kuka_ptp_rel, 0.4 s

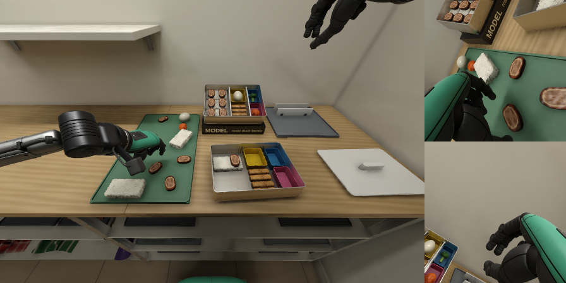R joints 142 70 -99 125 60 -68 62, 526 -221 362, 57 0 -82, 82 0 57, 14, tips 15 32 124, 24 62 126, 7 62 125, -10 40 66, -21 40 59. L joints 92 74 -86 136 56 -62 33, 448 187 53, 13 17 -98, -85 53 -2, 41, tips 15 -8 124, 15 -85 125, 6 -43 74, -10 -40 66, -21 -40 59. Torso joints 225. Base. Head 0 34. Camera 153 -1 401, 74 -1 -67, -1 -100 0

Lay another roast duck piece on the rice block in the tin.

R: GRIP(15.0)
L: PTP_REL {A1 -3.15, A2 -0.24, A3 -1.63, A4 -0.47, A5 -4.71, A6 2.29, A7 1.60}
L: GRIP(41.3)
